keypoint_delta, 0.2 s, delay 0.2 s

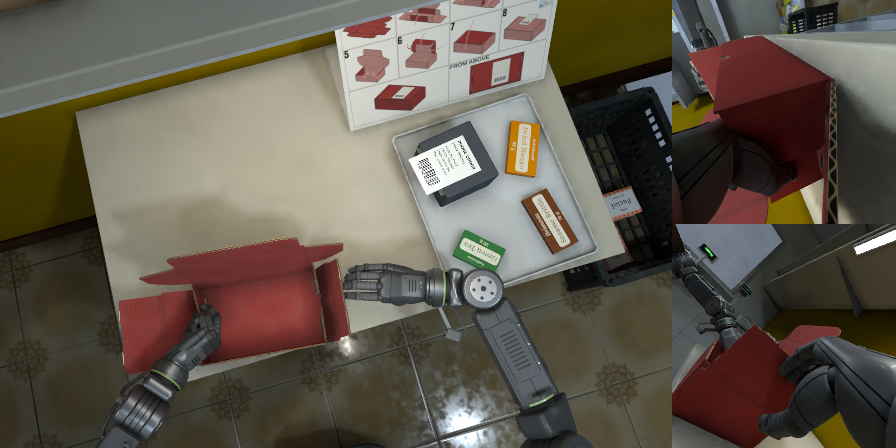R 40 943 76, -74 67 3, -67 -74 3, 48, tips 13 9 105, 17 70 106, 3 69 105, -10 70 102, -23 72 92. L -245 1009 48, -18 50 85, -98 0 -21, 0, tips 12 -35 103, 20 -44 105, 5 -44 105, -9 -36 47, -18 -35 43. Base. Camera 1052, 0 98 21, 100 0 0

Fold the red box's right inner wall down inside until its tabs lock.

R424489502532517481514524464t500500500i500500499m500500500r500500500l500500500 L499505500495497501504497502t502471483i496517491m498517488r500500500l500500500 B500500500
